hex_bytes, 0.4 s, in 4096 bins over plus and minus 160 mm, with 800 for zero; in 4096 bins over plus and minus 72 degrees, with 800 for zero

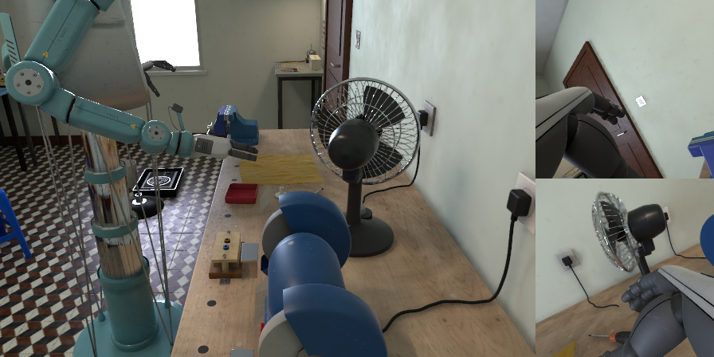R -81 392 1067, 55 43 72, 80 -3 -60, 76, tips 15 1 125, 21 92 125, 4 92 125. L -410 336 1712, 71 66 26, -49 72 -49, 96, tips 15 12 123, 21 -106 124, 4 -106 125. Base. Camera 577, -1 41 91, 100 2 0

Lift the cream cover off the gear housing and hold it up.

80080080080080080035A8008008008008008008008008008008008008008008000008008008008008008008008008007D86AB79C
